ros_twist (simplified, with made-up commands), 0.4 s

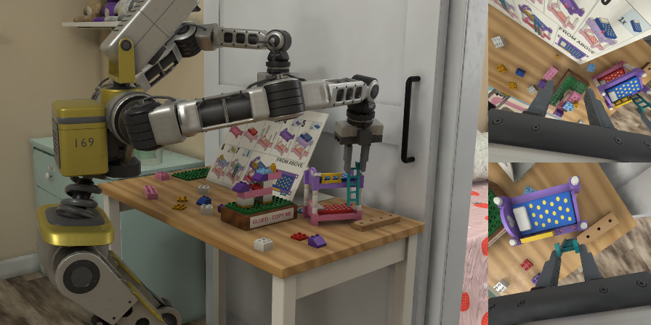R 587 -218 162, 6 19 -98, 98 -17 3, 31. L 489 38 267, -1 -3 -100, 59 -80 2, 50. Base. Camera -250 -1478 498, 38 90 -21, 92 -39 1

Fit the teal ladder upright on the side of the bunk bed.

right_twist: {linear: {x: 0.007, y: 0.023, z: -0.077}, angular: {x: 0.02, y: 0.05, z: 0.01}}
right_gripper: {position: 0.021}
left_twist: {linear: {x: 0.000, y: 0.001, z: -0.008}, angular: {x: 0.03, y: -0.01, z: 0.01}}
left_gripper: {position: 0.050}
cmd_vel: {linear: {x: 0.000, y: 0.000}, angular: {z: 0.000}}
